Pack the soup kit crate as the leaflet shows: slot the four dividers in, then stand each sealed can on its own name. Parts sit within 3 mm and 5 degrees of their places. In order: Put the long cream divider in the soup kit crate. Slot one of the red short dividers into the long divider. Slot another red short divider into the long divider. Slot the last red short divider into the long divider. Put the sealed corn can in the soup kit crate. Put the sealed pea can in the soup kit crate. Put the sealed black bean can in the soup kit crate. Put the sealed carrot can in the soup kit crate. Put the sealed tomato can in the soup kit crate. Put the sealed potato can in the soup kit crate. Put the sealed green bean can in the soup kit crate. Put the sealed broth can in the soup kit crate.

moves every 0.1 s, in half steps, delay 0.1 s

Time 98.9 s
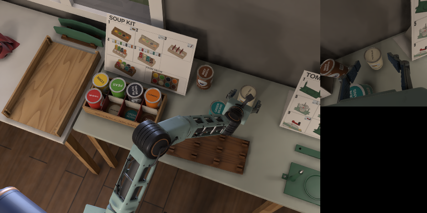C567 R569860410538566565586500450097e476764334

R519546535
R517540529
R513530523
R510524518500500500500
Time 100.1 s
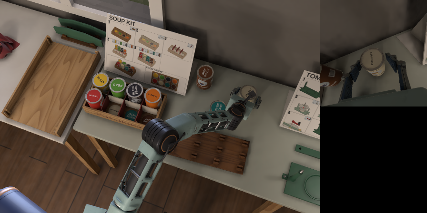C567 R573871419538566565587500450080e482776340

R500500500500500500490
R500496500500500500490
R500472500500498500490
R497440502500494500500
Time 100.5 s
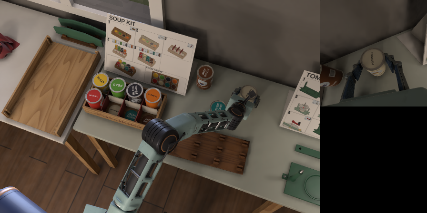C567 R573871419538566565587500450074e482776340

R480412509502488499500e476460482
R460404515502482499500
R439412520502480499500
R426418519502480499500
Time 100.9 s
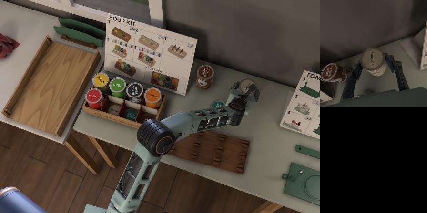C567 R567854421531566568591500459073e476765335

R411434515500480500500
R405444509500480500500
R399454501501480502500
R395462494501480502500e454454464
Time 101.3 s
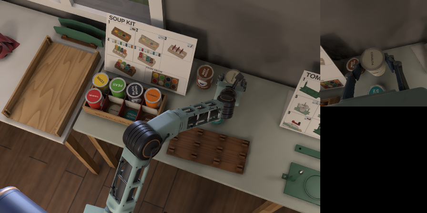C567 R551842423522566571596499471073e469757330

R393472488500482500500
R391478482500482500500
R392486476501482502500
R393490474501482502500
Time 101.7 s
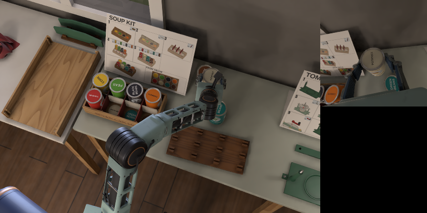C567 R529836421513566574599499483073e459747321

R393492471500482500500
R392494469500482500500
R393498466500482500500
R394500465501482502500
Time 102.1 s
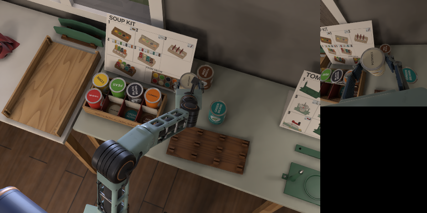C567 R503834414503566575600499497073e451738306

R394500465501482502500
R396500464498482501500
R394500465498482501500
R398502468500484500500
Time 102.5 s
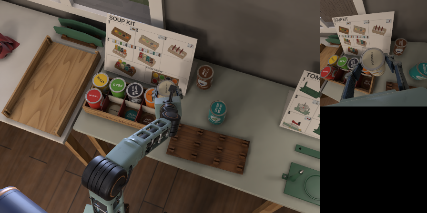C567 R481835407493566575600500510073e447734294

R395504470500482500500
R394506475500482500500
R395514484501482502500
R396522493499482503500
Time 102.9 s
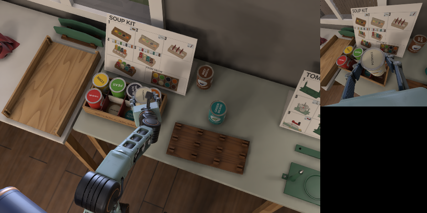C567 R461836401485566574598499521073e445733288

R400528505498480501500
R403534517500480500500
R417538527500484500500
R429538534500486500500
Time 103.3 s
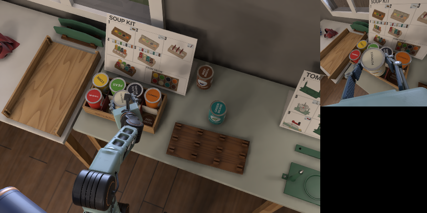C567 R439842402475566571594500534073e443734292

R443532534501488502500e478518561
R458526531501490502500
R478514517
hold
